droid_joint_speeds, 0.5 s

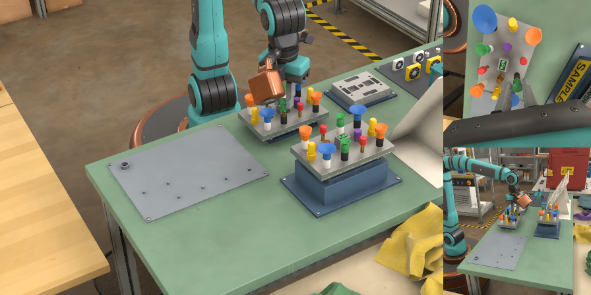R joints -13 -1 101 0 79 51, 633 134 99, 0 0 -100, 61 79 0, 20. Camera 2078 -114 1068, -80 5 -60, 11 99 -6

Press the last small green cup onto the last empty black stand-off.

[0.00, 0.01, 0.07, 0.00, -0.07, 0.00, 0.91]
